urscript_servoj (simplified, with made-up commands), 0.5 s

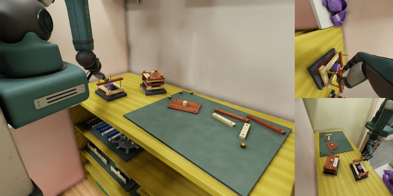R joints -33 45 134 -55 -59, 473 248 118, 69 -16 -71, 23 97 0, 6, tips 15 32 124, 15 62 125, 7 44 63. Torso joints 756. Base. Camera -106 -461 424, 72 55 -42, 60 -80 -1
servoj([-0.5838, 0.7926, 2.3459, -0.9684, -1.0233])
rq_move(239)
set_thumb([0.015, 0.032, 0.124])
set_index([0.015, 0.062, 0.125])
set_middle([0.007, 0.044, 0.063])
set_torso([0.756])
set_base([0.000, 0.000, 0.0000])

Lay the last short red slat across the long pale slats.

servoj([-0.5829, 0.9161, 2.2810, -1.0125, -1.0215])
rq_move(255)
set_thumb([0.016, 0.040, 0.122])
set_index([0.016, 0.055, 0.123])
set_base([0.000, 0.000, -0.0004])
